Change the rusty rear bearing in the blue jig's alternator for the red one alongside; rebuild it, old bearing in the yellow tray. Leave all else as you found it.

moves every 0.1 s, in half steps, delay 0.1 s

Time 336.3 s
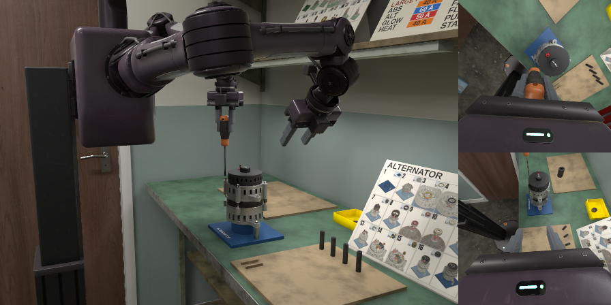C510 R537536482472571565592500540050e493487393 L495540568500600500591500460032e437451612

L498498501500392500500
L496498501500390500500e504502499
L496500501502390499500e502494496
L496500501502400499500
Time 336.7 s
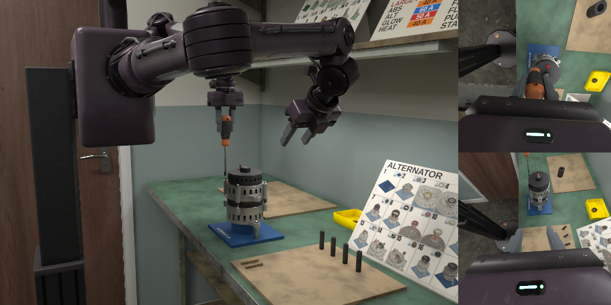C510 R537536482472571565592500540050e493487393 L495540568500600500587500550032e437451612

L496498501500438500500
L498498501497478499500
hold
L497498502500500500500
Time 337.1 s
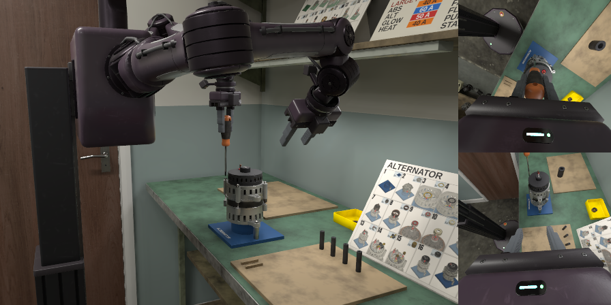C510 R537536482472571565592500540050e493487393 L495540568500600500561500579032e437452612

L496500501
L496504501
L496510501e505500497
L496514501e505500497
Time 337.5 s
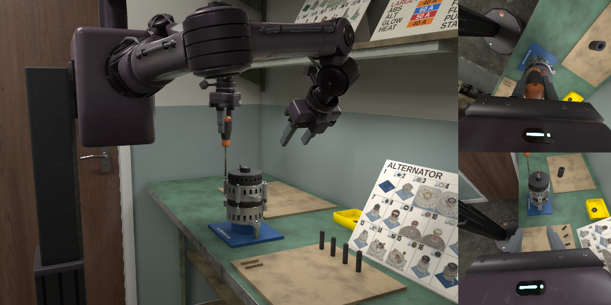C510 R537536482472571565592500540050e493487393 L495541568500600500562500579032e438452612

L496512501500508500500
L494508502500548500500
L495506503500590500500
L495508503500610500500e501486487
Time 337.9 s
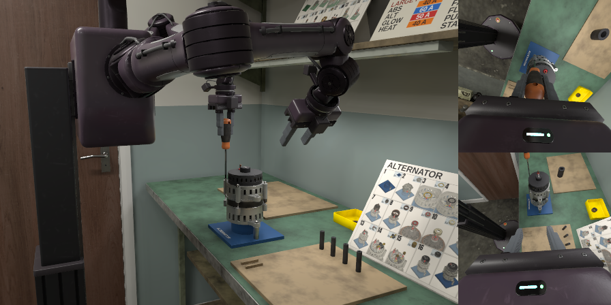C510 R537536482472571565592500540050e493487393 L495542568500600500573500568032e438452612

L497508502501614502500e503480483
L497508502501616502500e503482483
L497508502501616502500e501484484
L495508503500616500500e500484483
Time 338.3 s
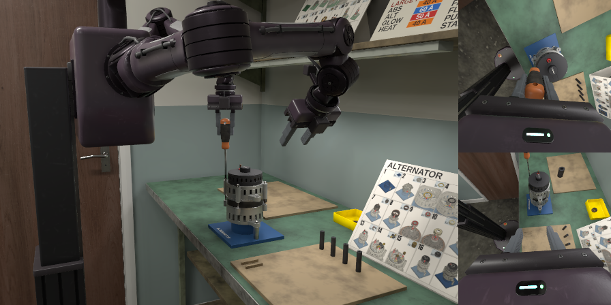C510 R537536482472571565592500540050e493487393 L495542568500600500598500480032e437448609

L494508502500614500500e501484484
L494508502500616500500e503484483
L496508501501616502500e506494491
L497508502501616502500e508502497
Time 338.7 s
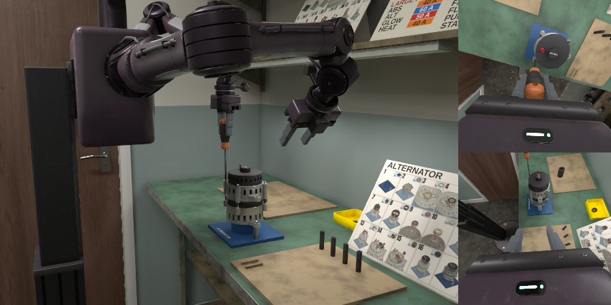C510 R537536482472571565592500540050e493486393 L495542568501600500548500413032e435443606

L495508503501616502500e506502498
L495508503500616500500e506504501
L495508503500616500500
L495508503500614500500e508502497
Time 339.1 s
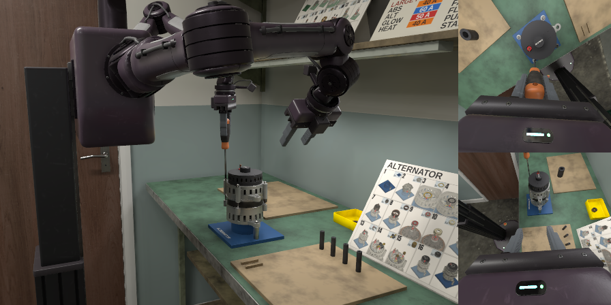C510 R537536482472571565592500540050e493487393 L495542568500600500465500407032e435443606

L495508503500614500500e508504497
L497508502501616502500e508504497
L497508502501616502500e509506499
L495508503500614500500e508500497
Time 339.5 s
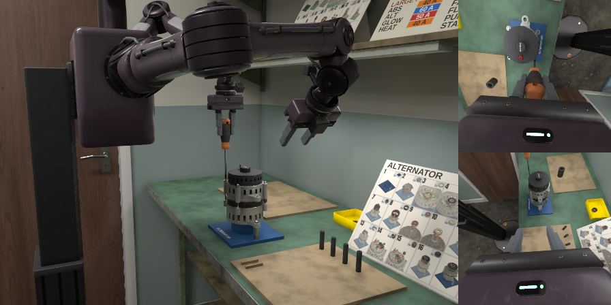C510 R537536482472571565592500540050e493487393 L496542568500600500406500467032e435443605

L495508503500614500500e508504502
L494508502500616500500e508502497
L497508502500608500500
L497508502500568500500
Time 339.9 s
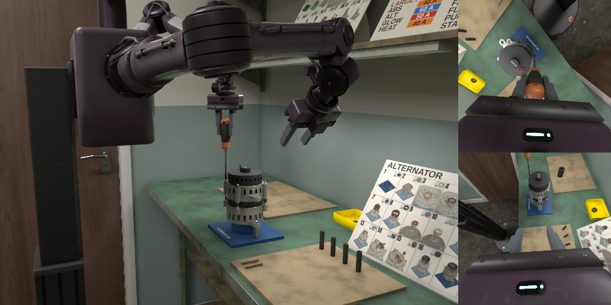C510 R537536482472571565592500540050e493487393 L495542568500600500413500549032e435443605

hold
hold
L497506502500502500500
hold
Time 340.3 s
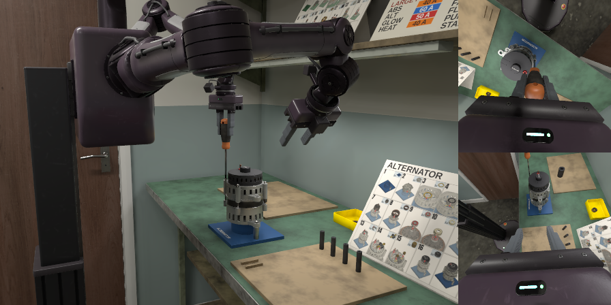C510 R537536482472571565592500540050e493487393 L495542568500600500424500565032e435441604

hold
L494498502500494500500
L494488502500486500500
L496484501500474500500
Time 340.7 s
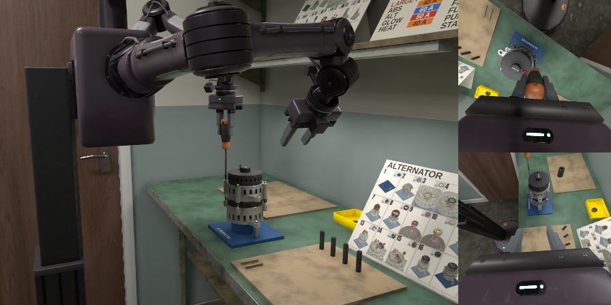C510 R537536482472571565592500540050e493487393 L495542568500600500422500563032e435441604

L497486499502460499500
L496492501500432500500
L497496502500406500500
L497500502500394500500e510516510
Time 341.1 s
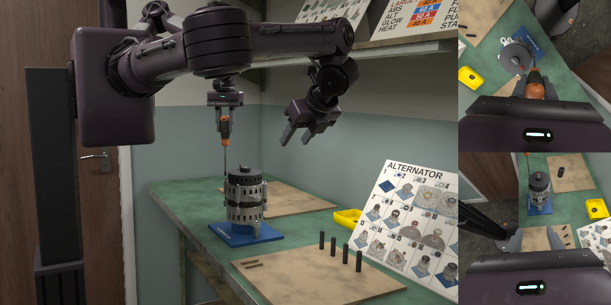C510 R537536482472571565592500540050e493487393 L495540568500600500404500526032e434442606

L498500501500390500500
L498498501500392500500
L496498501500392500500
L496500501502392499500e508516509
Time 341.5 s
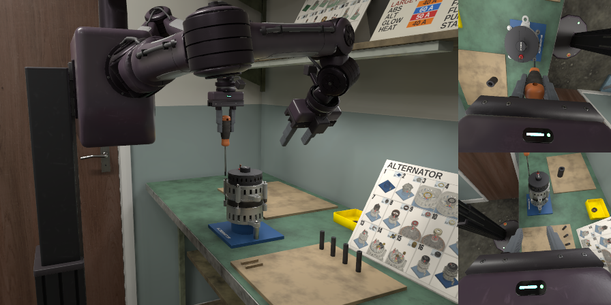C510 R537536482472571565592500540050e493487393 L495540568499600500415499447032e436446609

L496500501502392499500
L496498501500392500500
L497498502500390500500e508514509
L497500502500390500500e505506504
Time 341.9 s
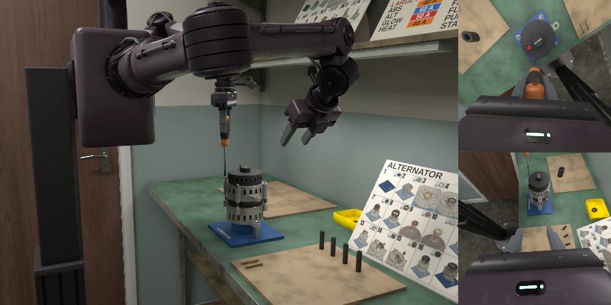C510 R537536482472571565592500540050e493487393 L495540568500600500481500402032e437450611

L496500501500392500500e502496496
L496498501502392499500
L496498501502392499500e504504499
L497500499500390500500e502496496
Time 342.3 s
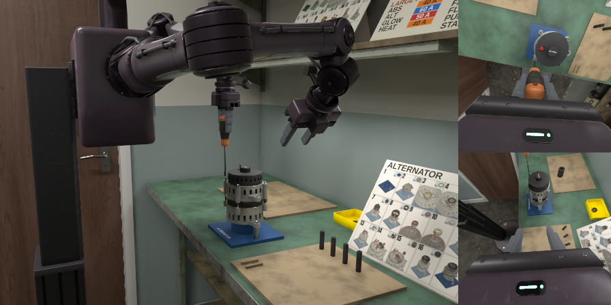C510 R537536482472571565592500540050e493487393 L495540568500600500560500420032e437451612

L497498499500392500500e503498498
L497498502500392500500e503502501
L497500502500390500500e501496497
L496498501500390500500
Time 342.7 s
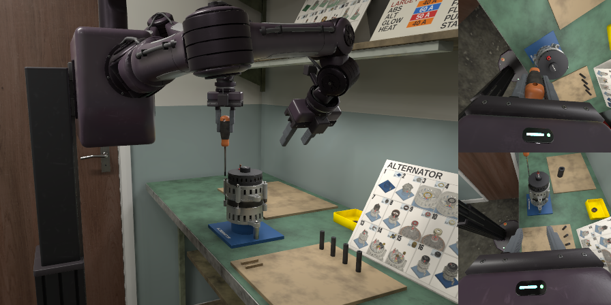C510 R537536482472571565592500540050e493487393 L495540568500600500599500490032e437451612

L496498501500392500500e506506501
L497500502500392500500e501494494
L498498501502398499500
L496498501500436500500
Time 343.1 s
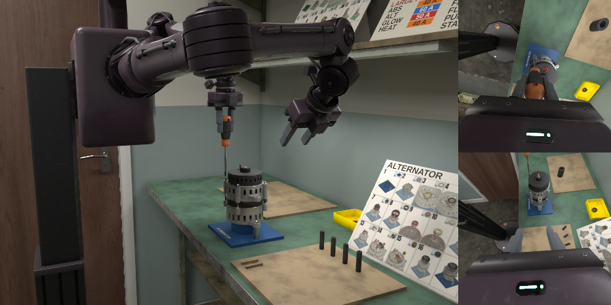C510 R537536482472571565592500540050e493487393 L495540568500600500575500566032e437451611

hold
hold
hold
L497498499502500499500
L497500499
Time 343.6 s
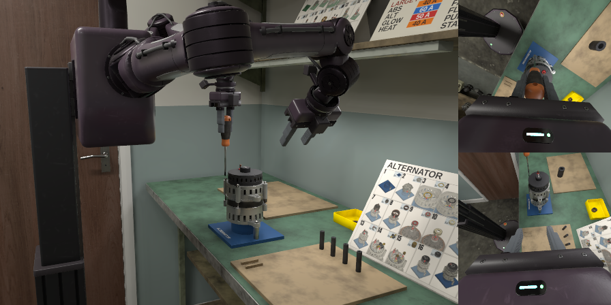C510 R537536482472571565592500540050e493487393 L495540568499600500562501579032e437452612

L497504499
L497510499
L497514502
L497512502499506498500e503500498
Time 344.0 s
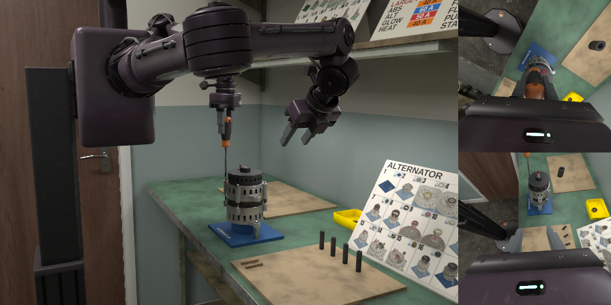C510 R537536482472571565592500540050e493487393 L495541568500600501562500579032e438452612

L497508502499546498500e501494494
L496506501500592500500e502488489
L496508501500612500500
L497508502500616500500e501486487
